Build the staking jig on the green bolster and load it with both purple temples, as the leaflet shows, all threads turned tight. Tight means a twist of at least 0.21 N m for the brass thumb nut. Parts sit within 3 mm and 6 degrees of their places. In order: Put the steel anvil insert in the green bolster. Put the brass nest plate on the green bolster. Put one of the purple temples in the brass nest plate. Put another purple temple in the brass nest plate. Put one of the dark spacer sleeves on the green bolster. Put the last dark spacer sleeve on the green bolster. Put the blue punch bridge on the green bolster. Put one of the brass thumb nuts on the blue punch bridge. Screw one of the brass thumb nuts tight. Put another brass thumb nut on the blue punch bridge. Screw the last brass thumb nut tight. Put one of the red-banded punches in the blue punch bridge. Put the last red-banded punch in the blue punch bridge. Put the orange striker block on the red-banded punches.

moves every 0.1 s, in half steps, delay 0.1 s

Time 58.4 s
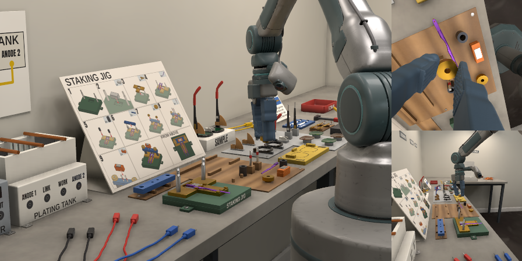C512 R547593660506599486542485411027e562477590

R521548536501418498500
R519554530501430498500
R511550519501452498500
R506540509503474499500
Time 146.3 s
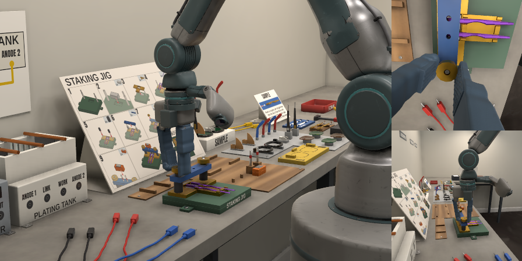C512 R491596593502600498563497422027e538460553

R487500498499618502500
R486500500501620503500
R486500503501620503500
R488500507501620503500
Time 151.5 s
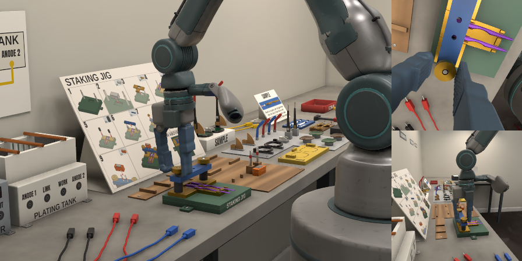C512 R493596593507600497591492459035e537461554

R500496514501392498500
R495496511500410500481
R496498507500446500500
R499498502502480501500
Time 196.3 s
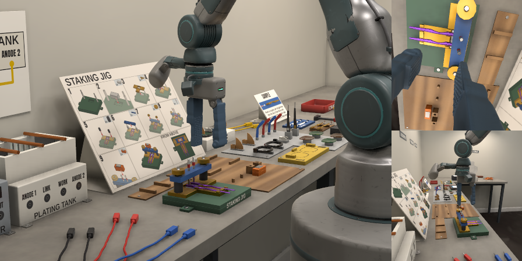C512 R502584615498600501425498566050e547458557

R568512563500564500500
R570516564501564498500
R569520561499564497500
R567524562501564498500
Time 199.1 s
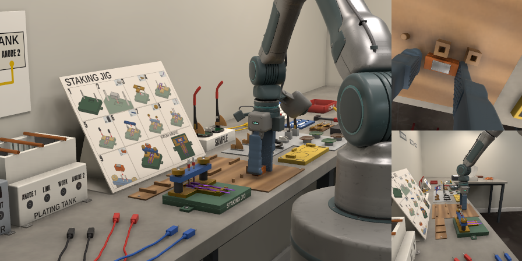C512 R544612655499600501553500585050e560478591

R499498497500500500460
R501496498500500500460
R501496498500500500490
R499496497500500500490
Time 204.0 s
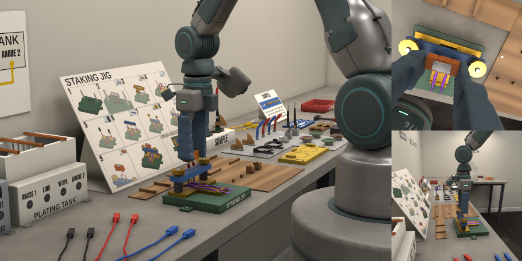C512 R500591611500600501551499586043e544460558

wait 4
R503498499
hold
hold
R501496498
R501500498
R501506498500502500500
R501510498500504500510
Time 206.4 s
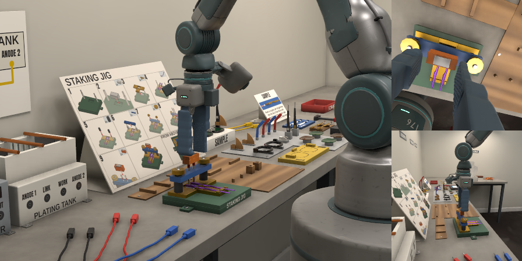C512 R500587611500600501552499585049e546459557

R514436490
R521424487
R523420487
R521424487
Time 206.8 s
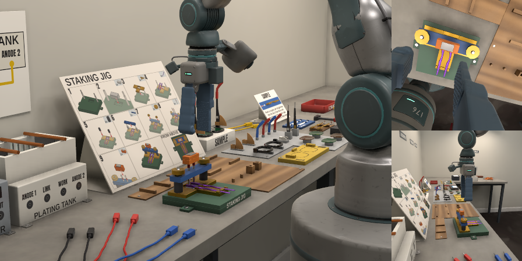C512 R503573609500600501552499585060e552454550

R518436488
R514452490
R510466492
R505480496
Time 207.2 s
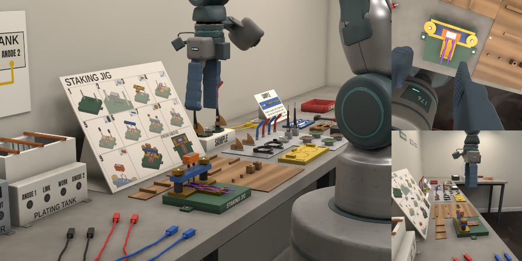C512 R507561607500600501552499585060e558450543

hold
hold
hold
hold
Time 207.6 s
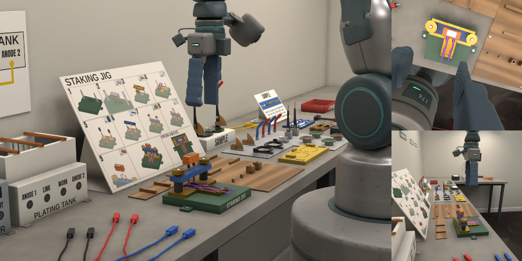C512 R507560607500600501552499585060e559450541

hold
hold
hold
hold
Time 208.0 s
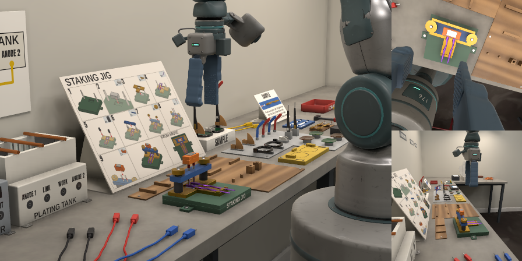C512 R507560607500600501552499585060e559450542

hold
hold
hold
hold
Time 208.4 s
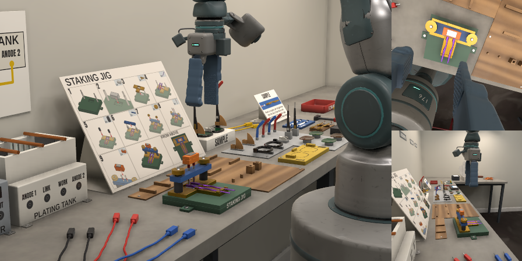C512 R507560607500600501552499585060e559450542

done
